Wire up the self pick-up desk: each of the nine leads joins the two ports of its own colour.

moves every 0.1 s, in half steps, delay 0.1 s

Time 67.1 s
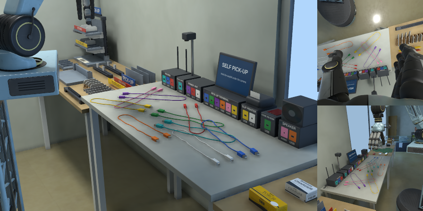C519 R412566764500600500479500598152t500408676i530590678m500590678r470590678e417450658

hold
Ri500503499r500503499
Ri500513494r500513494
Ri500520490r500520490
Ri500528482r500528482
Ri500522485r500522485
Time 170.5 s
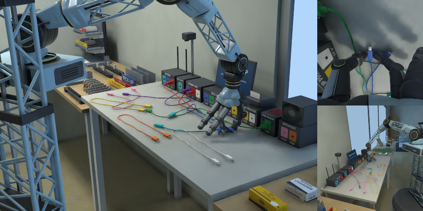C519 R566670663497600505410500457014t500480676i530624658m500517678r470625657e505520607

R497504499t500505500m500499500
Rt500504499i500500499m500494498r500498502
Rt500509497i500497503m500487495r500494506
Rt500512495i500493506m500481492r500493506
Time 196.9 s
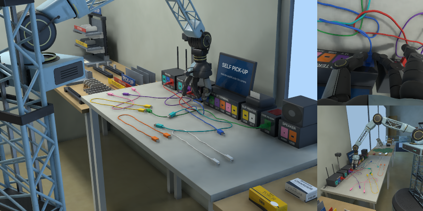C519 R545662743503600505441497581009t500482675i530595676m500514677r470595676e488509682

R508498505
R505498502
R500500500
R497500499
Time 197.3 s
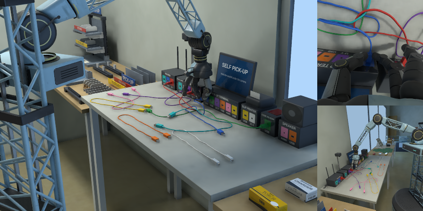C519 R545662743504600506441497581009t500482675i530595676m500514677r470595676e487509682

hold
hold
Rt500522490m500465481
Rt500508497m500487495
R499498498t500499500m500500501
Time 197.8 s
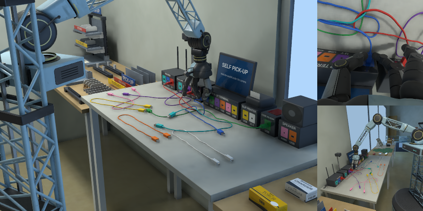C519 R545662743504600506441497581010t500482675i530595676m500515677r470595676e487508683

Rm500501500
hold
Rt500500499m500500499
Rt500497500i500502499m500502499r500502499
Rt500496500m500503499r500503499
Rt500496500m500503499
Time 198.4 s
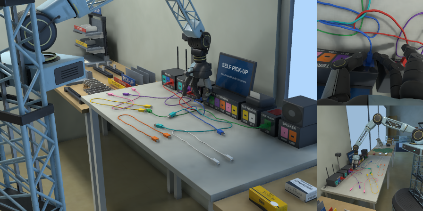C519 R545662743504600506441498581017t500478675i530596675m500518677r470596675e487508683

Rt500499500m500502500r500501500
R497496499t500501500
R489480493m500500501r500499500
R478460487t500501500i500508496m500501500r500507496
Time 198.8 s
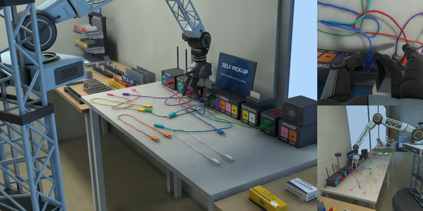C519 R544661743504600506442497581020t500477675i530596675m500520677r470597675e486507682

R460436472t500499500i500518490m500501500r500517490
R445426461500504500500t500498501i500520488r500520488
R438436453498524501500i500515490m500501501r500519488
R441456451498548501500i500511492m500501501r500512491e439426508
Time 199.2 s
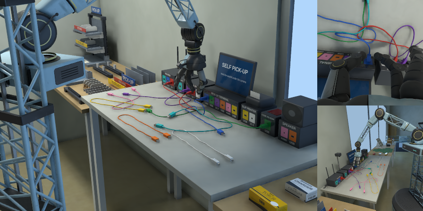C519 R534648736505600506447498585022t500476676i530615664m500521677r470616664e479491678

R454478462498572501500i500508494r500508494e438448529
R465488470498586501500i500507495e441466543
R474494476499594503500r500503498e446480550
R477496479499594503500e449488551
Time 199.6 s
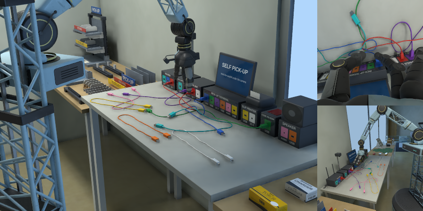C519 R526645729507600503500497600023t500476676i530624657m500522678r470624657e467482685

R477498479496594501500e452494550
R476500481496594501500r500501499e454498549
R478504482498594501500e458502548
R480506482498594501500
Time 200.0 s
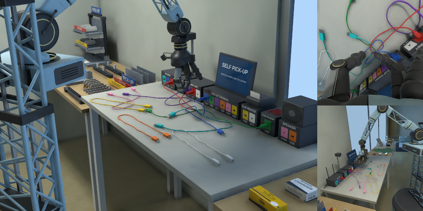C519 R522644725506600498563498578023t500476676i530625657m500522678r470623659e458481694

R480506480498594501500
R480508482498594501500
R480510482498594501500
R480512480499592503500
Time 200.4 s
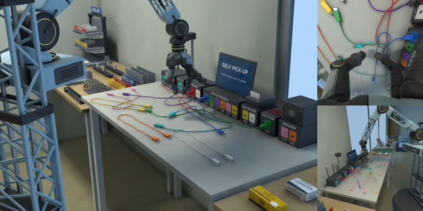C519 R517646721502600494598499522023t500476676i530625657m500522678r470623659e452483703

R480514480501592502500
R479518478500594500500
R478526481500594500500
R478534482500588500500
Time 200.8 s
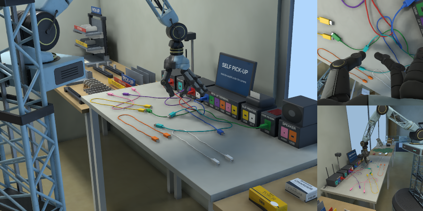C519 R513650717498600495590500457023t500476676i530625657m500522678r470623659e448487708

R484544485500556500500
R492546490500524500500
R497532497
hold
